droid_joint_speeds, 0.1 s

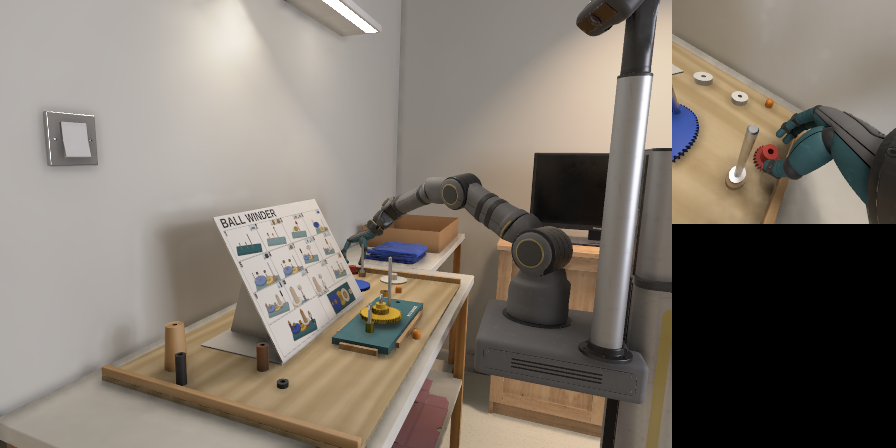R joints 29 56 -10 56 55 57 -53, 612 -219 50, 0 36 -93, 100 0 0, 35, tips 13 15 105, 20 63 106, 5 63 105. Torso joints 440. Base. Camera 87 1096 391, 40 -90 -15, -91 -41 1

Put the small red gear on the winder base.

[-0.01, 0.03, 0.04, 0.08, 0.03, -0.10, -0.08, 0.56, 0.000, 0.000, 0.000, 0.000, 0.000, 0.000, 0.000, 0.000, 0.000, 0.000, 0.000, 0.000, 0.00]
